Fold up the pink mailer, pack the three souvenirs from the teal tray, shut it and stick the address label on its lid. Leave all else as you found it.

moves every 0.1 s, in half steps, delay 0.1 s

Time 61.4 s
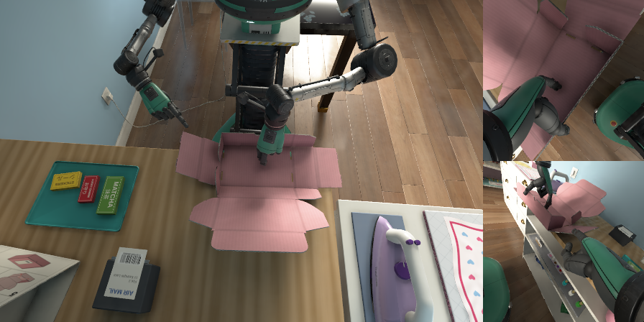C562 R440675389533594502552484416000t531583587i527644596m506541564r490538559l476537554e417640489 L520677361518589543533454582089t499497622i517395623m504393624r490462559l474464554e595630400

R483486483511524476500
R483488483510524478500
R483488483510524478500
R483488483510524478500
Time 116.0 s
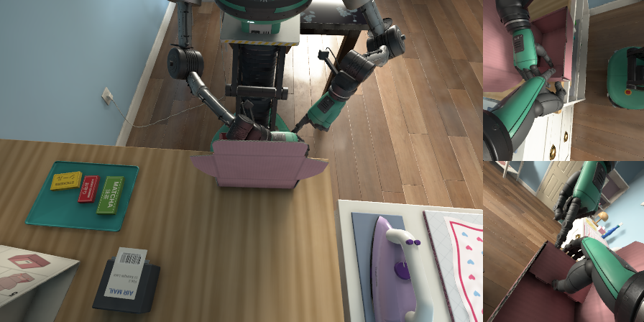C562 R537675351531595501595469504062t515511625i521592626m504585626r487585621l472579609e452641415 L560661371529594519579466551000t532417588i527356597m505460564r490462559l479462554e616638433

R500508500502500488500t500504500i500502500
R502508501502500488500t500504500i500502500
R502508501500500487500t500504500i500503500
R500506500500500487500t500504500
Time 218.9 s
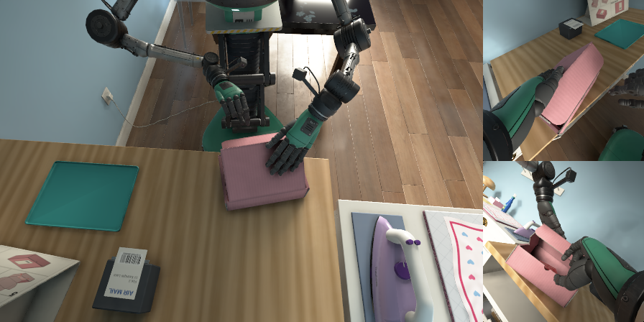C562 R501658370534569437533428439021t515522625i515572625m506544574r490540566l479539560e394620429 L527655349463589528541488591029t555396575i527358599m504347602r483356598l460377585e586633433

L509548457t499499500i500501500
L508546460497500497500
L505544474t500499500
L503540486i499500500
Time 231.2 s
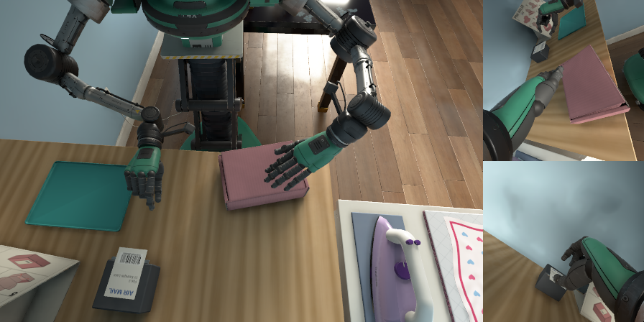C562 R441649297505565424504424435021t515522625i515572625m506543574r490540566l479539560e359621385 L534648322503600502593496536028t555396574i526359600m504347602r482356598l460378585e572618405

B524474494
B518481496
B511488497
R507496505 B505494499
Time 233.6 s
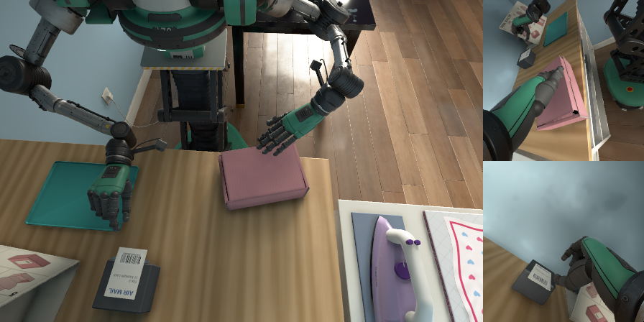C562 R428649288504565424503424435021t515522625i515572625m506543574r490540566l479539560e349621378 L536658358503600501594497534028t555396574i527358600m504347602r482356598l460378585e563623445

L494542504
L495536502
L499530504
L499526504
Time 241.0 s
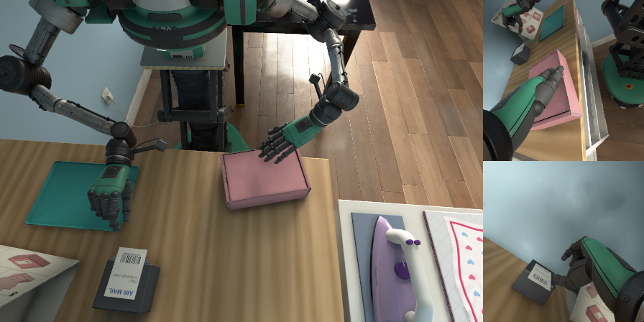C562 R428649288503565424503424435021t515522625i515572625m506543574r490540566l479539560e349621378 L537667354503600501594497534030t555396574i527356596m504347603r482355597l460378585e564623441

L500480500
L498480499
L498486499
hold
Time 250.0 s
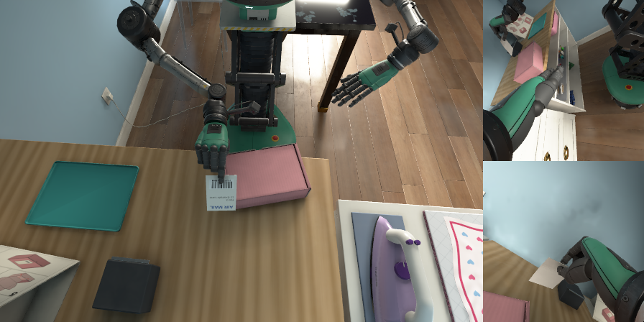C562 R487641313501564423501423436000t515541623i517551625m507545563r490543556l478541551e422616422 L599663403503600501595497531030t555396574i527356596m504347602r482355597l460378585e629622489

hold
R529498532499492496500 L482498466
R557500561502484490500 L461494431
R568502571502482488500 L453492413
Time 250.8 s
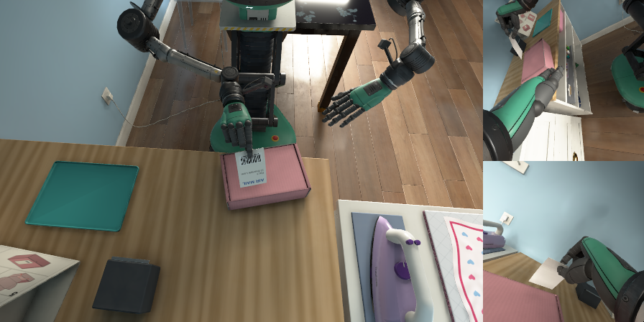C562 R506641333522564426504424435000t515541623i517551625m507545563r490543556l478541551e420619425 L587661381504600502595496531030t555396574i527356596m504347602r482355597l460378585e633617466

R537538552500488494500e503524516 L452492415
R517528530e500516511 L450492414
R505510510501498498500 L450492414
L452494415
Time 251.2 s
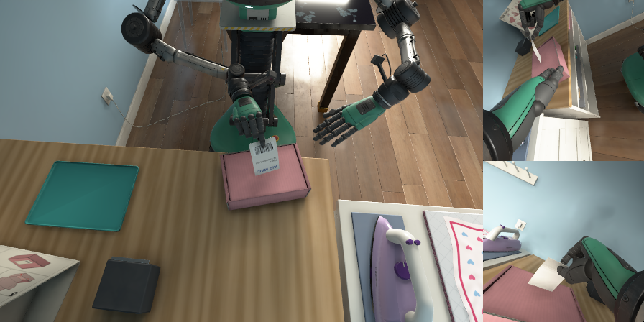C562 R513646343529563428505424435000t515541623i517551625m507545563r490543556l478541551e420624428 L575660360503600502595497532030t555396574i527356596m504347602r482355597l460378585e620625443

L454492415
L453492417
L458492423
L473496452
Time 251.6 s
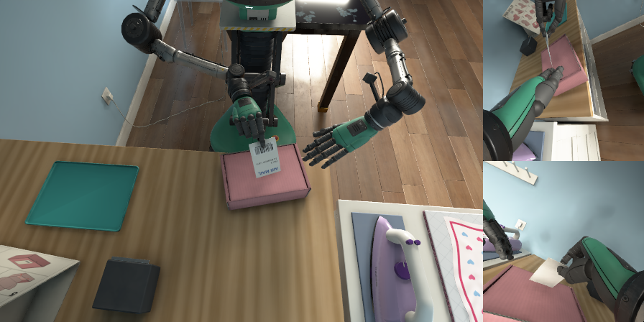C562 R513646342529564429505424435000t515541623i517551625m507545563r490543556l478541551e420624428 L566658342503600502595497532030t555396574i527356596m504347602r482355597l460378585e606624426

L490498481
hold
L501500503498500499500
L501500503
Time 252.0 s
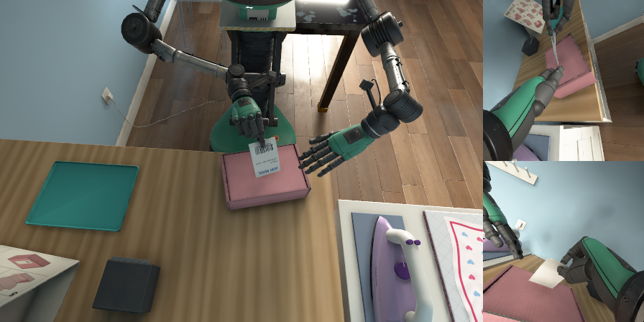C562 R513646343529564429505424435000t515541623i517551625m507545563r490543556l478541551e420624428 L565658340503600501595497532030t555396574i527356596m504347602r482355597l460378585e604623424

hold
hold
hold
R504518501
R503538503
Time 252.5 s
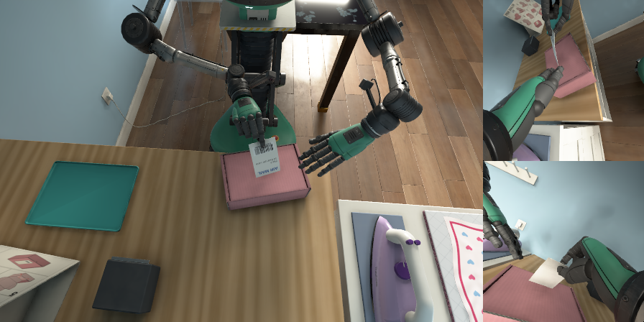C562 R513647342529563429505424435000t515541623i517551625m507545563r490543556l478541551e421624428 L565658340503600501595497532030t555396574i527356596m504347602r482355597l460378585e604623424

R505546504
R504544501
R504540501e510512502
R502538501
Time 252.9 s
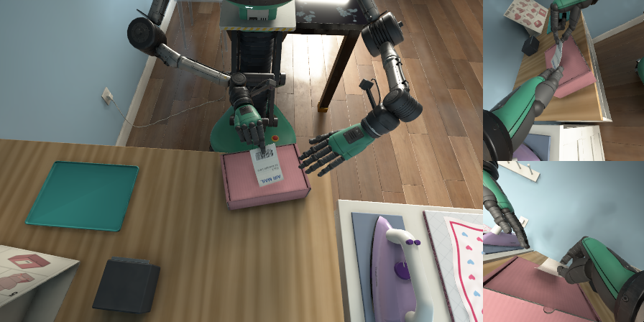C562 R514656343529564429505424435000t515541623i517551625m507545563r490543556l478541551e423628430 L565658340503600501595497532030t555396574i527356596m504347602r482355597l460378585e604623424

R501532498
R500532500
R500528500
R499524502
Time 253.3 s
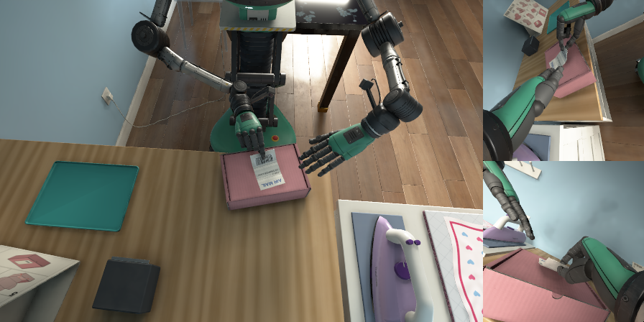C562 R514664343529563429505424435000t515541623i517551625m507545563r490543556l478541551e425631431 L565658340503600501595497532030t555396574i527356596m504347602r482355597l460378585e604624424

R499514502
hold
hold
hold
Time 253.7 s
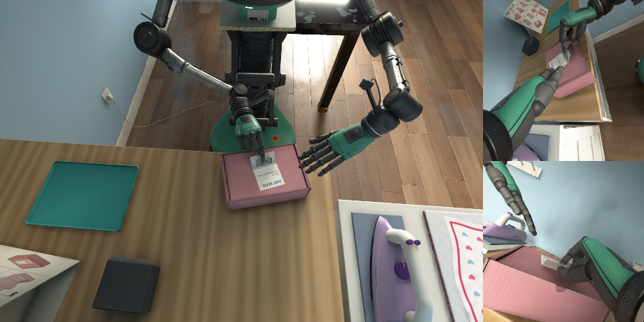C562 R514666343529563429505424435000t516541623i517551625m507545563r490543556l478541551e425631431 L565658340503600501595497532030t555396574i527356596m504347602r482355597l460378585e604624424

hold
R499500497
hold
R499500497
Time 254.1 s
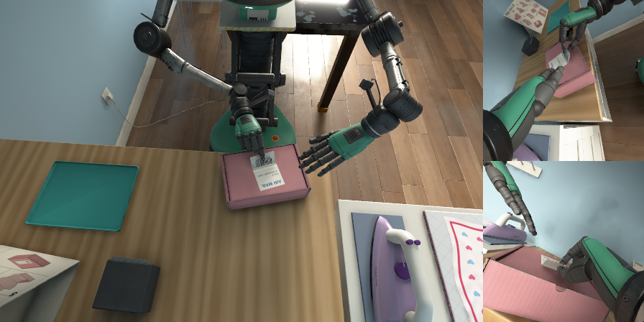C562 R514666343529563429505424435000t516541623i517551625m507545563r490543556l478541551e425631431 L565658340503600501595497532030t555396574i527356596m504347602r482355597l460378585e604624424

hold
hold
hold
L460510494
L421520490
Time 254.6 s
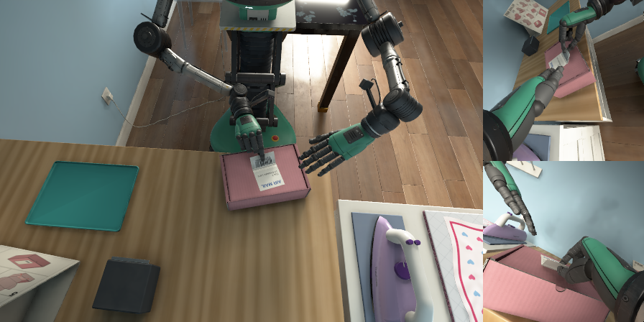C562 R514666343529563429505424435000t516541623i517551625m507545563r490543556l478541551e425631431 L565658340503600501595497532030t555396574i527356596m504347602r482355597l460378585e604624424

L402524488
L408522490
L432524493
L463528495
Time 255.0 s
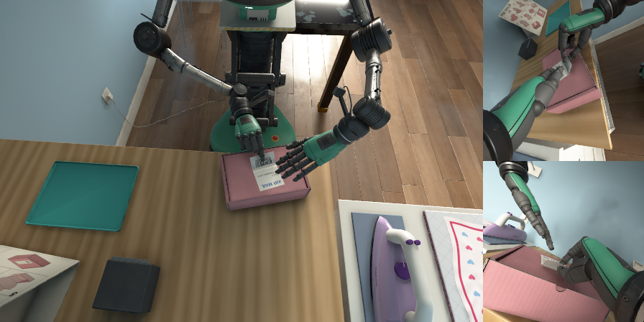C562 R514666343529563429505424435000t516541623i517551625m507545563r490543556l478541551e425631431 L546663338503600501595496532030t555396574i527356596m504347602r482355597l460378585e595626420

L484528498
L494530500
L496530501
L496526501
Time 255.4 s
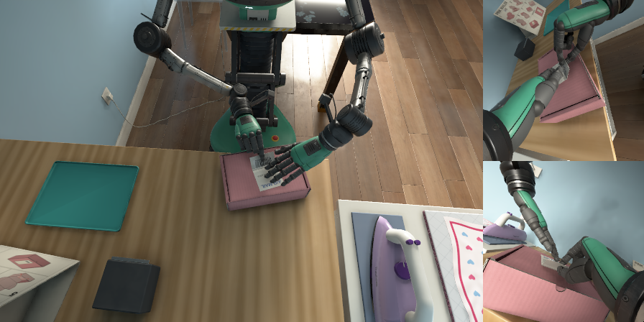C562 R514666343529563429505424435000t515541623i517551625m507545563r490543556l478541551e425631431 L541669337503600501595496532030t555396574i527356596m504347602r482355597l460378585e591628420

L498516499
hold
L499508502
Lm499503504r500501501
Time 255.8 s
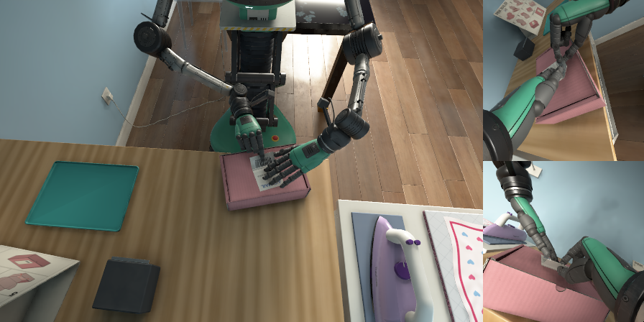C562 R514666343529563428505424435000t515541623i517551625m507545563r490543556l478541551e425631431 L541672337502600500595498532031t555396574i527356596m505344599r482355597l460378585e591629420

Lm500504504
L500510500
L500514500m500504505r500501502
L499514502
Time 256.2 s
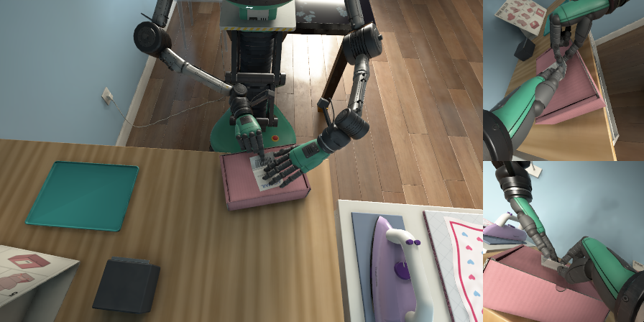C562 R514666343529563428505424435000t515541623i517551625m507545563r490543556l478541551e425631431 L541672337501600500595499532031t555396574i527356596m505344599r482356597l460378585e591629420

L499514502r500501501
L499516502m499506507r500501501
L499516502m499507508
L499516502m499508508
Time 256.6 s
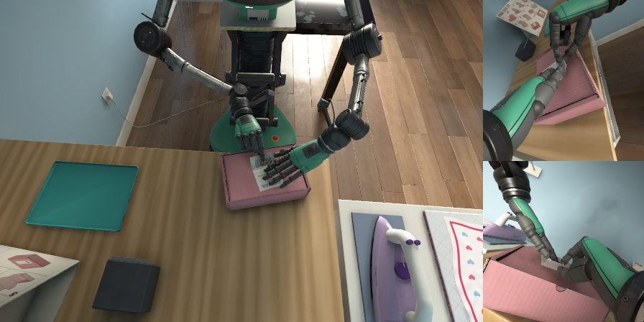C562 R514666343529563428505424435000t515541623i517551625m507545563r490543556l478541551e426631431 L541673337500600499595501532031t555396574i527356596m505344598r482355597l460378585e591630421

L499518502505500491500
Lm499508509
Lm499509510
Rt504510496 Lm499510511
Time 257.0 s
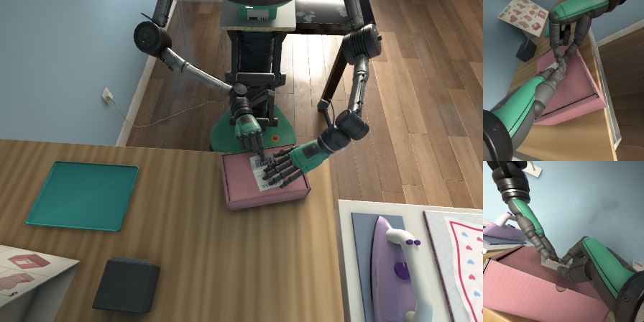C562 R514666343529563428505424435000t515541623i517551625m507545563r490543556l478541551e426631431 L540673337499600498595502532031t555396574i527356596m505344598r482355597l460378585e591630421

Lm499508509r500502502
Rt503508498i501491497 Lm499508509
R501498498t501503499i500497499 L501518503m499508510
R501496498t500499500i500501500
R499494497t500499500 L501520503m499510511r500502503
R498492499t501498500i500502500
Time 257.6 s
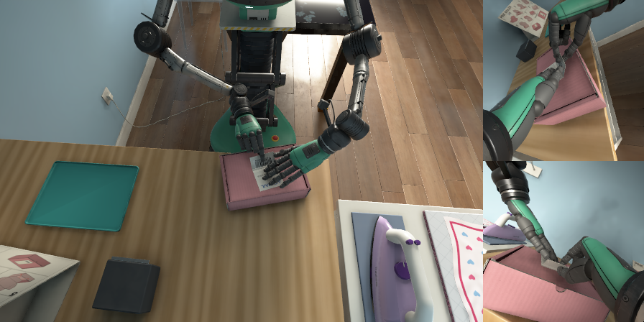C562 R514666343529563428505424435000t515540623i517552625m507545563r490543556l478541551e426631431 L540673337498600498595502532031t555396574i527356596m505344598r482355597l460378585e591630421

R498492499t501498500i500503500 Lm498511512
Rt501495499i499508500m500500502r500499501l500499501 Lm498513513r500502502
R495496507t501491499i498511500m500499505r500499502l501497503 L501520503m498513514r500502503
R493498514t502491500m500499504r500498506l500498505 Lm498514514r500501502
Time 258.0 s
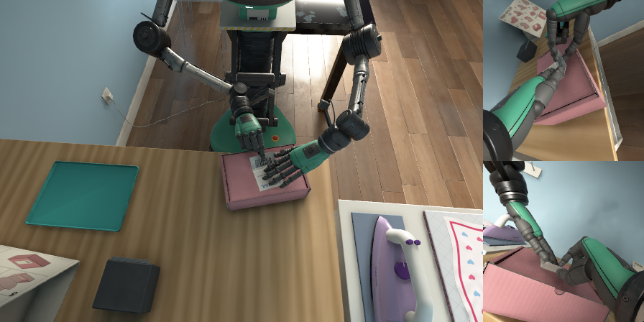C562 R514664343529563429505424435001t514534624i517555625m507545563r490543556l478541551e425631431 L540673337498600498595503532031t555396574i527356596m505344599r483355597l460378585e591630422

R491498518t502494500i499506501m500499507r500499504
R493498521r500497504l500500503e485494505 Lm495515515r499505505
R492498523t502498499m500500505r500498503l500501503 Lm494515515r498506506
R492498523r500499503 Lm493515515r497502501
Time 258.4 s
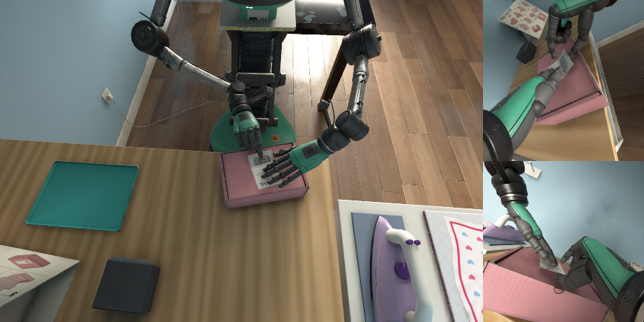C562 R512664346529563428505424435014t514525624i515565626m507543572r490539562l478539556e422630432 L540673337497600497595503530031t555396574i527356596m510345600r485356599l460378585e591630421

R492498523t502500500l501500502 L506522500m493515515r495501500
R492498529m499500501r500501501 Lm492515515r495500499
R486492544t502501500r500501501l501500501 Lm489515515r494500499
R475486559r500501501l500500501 Lm487516515r494500498
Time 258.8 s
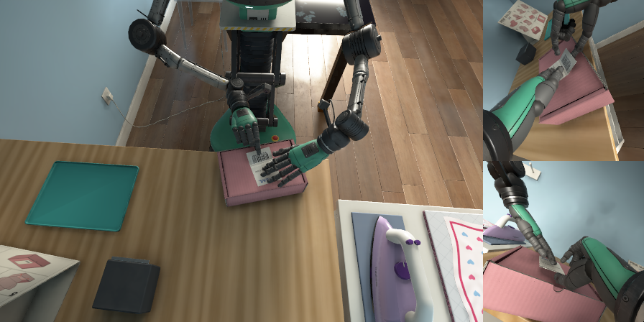C562 R511664351530563428505424435014t516525624i515565626m506543574r490539565l479539559e419631435 L539673337497600497596504529030t555396574i527356596m511346601r484356599l460378585e591630421

R454478551t499503500r500501501e444478533 Lm487516515r495500498
R438472543e434464536 Lm489516515r496500498
R423462536 Lm489516515r498500497
R421462531 Lm488517515r498499496
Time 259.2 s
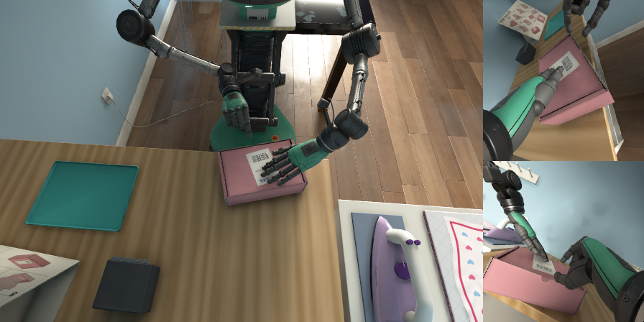C562 R502659362529563428505424435012t516527624i515565626m506543574r490540566l479539559e409626441 L539673338497600497596503529030t555396574i527356596m508346601r481356599l460378585e590630421

R447476517 Lr500499496
R480492501 Lm487518516r501499498
Lm487518516r503499501
Lm487519516
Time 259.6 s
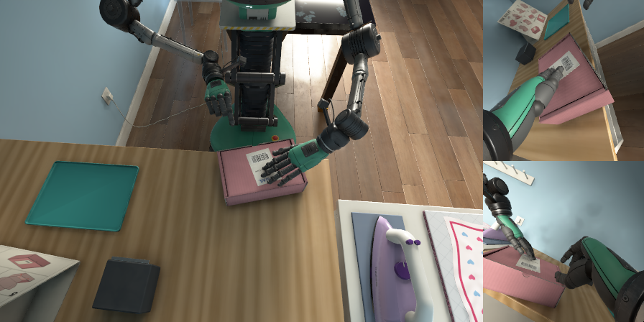C562 R491653367530563429505424435011t515528624i515565626m506543574r490540566l479539559e399620448 L539673338498600497595503530031t555396574i527356596m507345600r480355595l460378585e591630421

Lm491519517r502501502
hold
R499504496 Lm493520518
R500504494 Lm494520518
